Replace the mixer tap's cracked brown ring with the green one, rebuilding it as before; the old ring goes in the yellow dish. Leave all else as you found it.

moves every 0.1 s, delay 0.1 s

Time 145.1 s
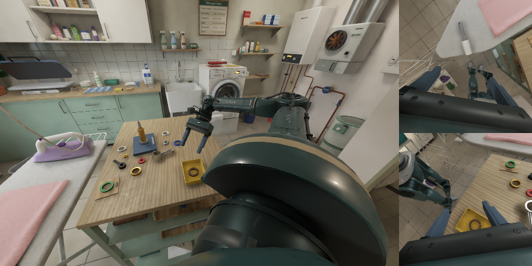C533 R490585357462571441416500555076e570537343 L373534211500600499552501585110e418487151 E442533

R499477495500499501500
R499489497
R499496499
hold
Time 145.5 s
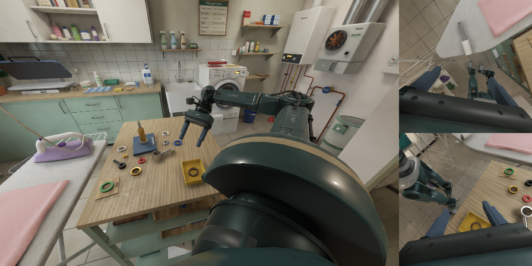C533 R489578356462571441416500554076e571536343 L373534211500600499552501585110e418487151 E442533

hold
hold
B505499507
B516498521
B529498539
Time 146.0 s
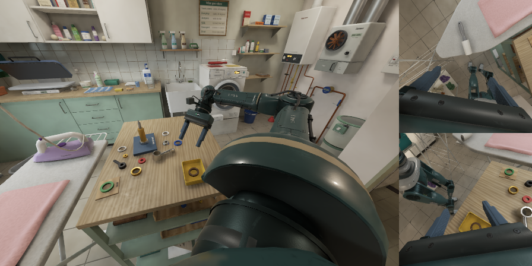C533 R489578356461571441416499554076e567536345 L373534211500600499552501585110e417487151 E442533

B541497554
B548497563
B551497567
B550497566
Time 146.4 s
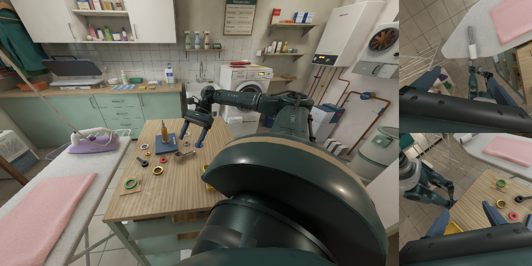C533 R489578356462571441416500554076e565536346 L373534210500600499552501585110e418487150 E442533

B544497559
B535498548
R502499499500500500500 B524498532
B510499514
